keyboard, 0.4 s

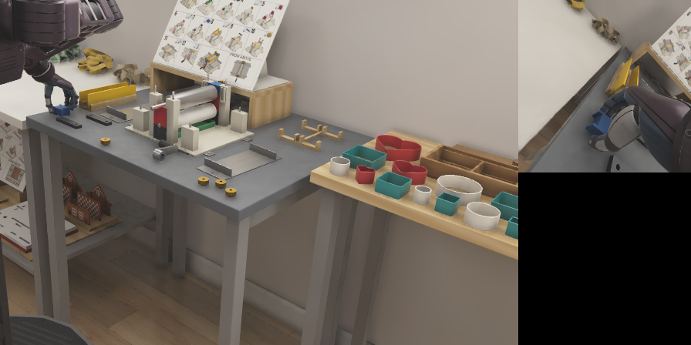R -542 575 1661, 0 100 0, 61 0 80, 39, tips 13 13 104, 18 65 105, 4 65 105, -11 65 102, -23 67 92. Base. Camera 1415, 3 40 91, 100 -8 0

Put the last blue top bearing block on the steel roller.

> x15 thumb 0 5 0 index 0 -7 0 middle 0 -6 0 ring 0 -7 0 little 0 -7 0
